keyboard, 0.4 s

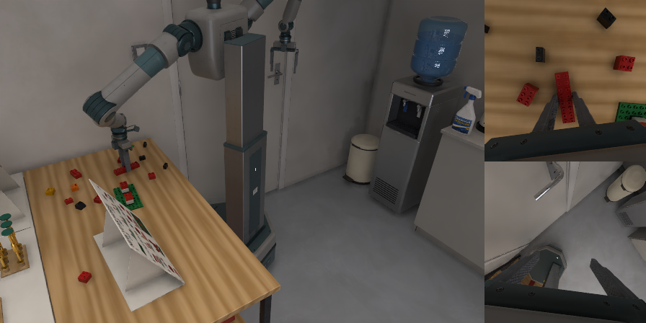R 245 704 2162, 0 100 0, 96 0 -26, 128. L -593 1011 1565, -1 100 0, 66 0 -75, 37. Base. Camera 1030, 0 53 85, 100 0 0

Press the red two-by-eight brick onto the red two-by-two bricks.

L> r16 s2 x16
